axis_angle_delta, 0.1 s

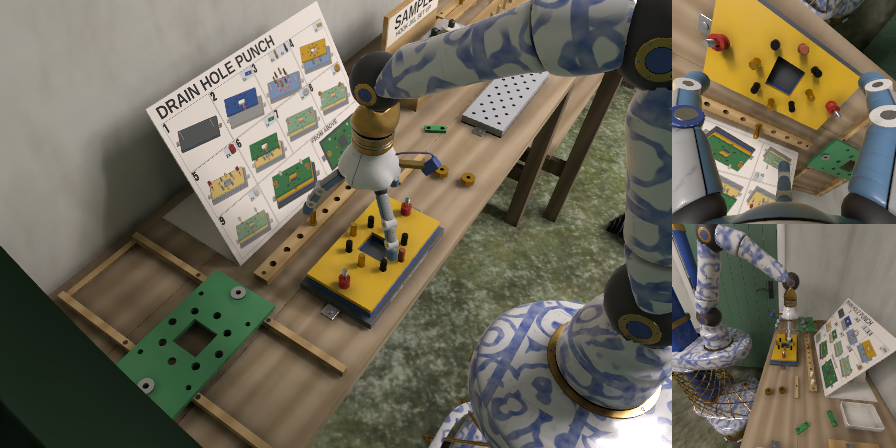R 471 19 99, 1 0 -100, 0 100 0, 142, tips 0 -90 142, 78 46 142, -78 46 142. Base. Camera 166 562 768, 37 -56 -75, -82 -57 2

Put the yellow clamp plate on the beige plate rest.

position: -1.7 -3.7 -0.5; rotation: -0.53 0.84 -0.13 0.7; thumb: 0.0 0.0 0.0; index: 0.0 0.0 0.0; middle: -0.1 0.0 -0.1
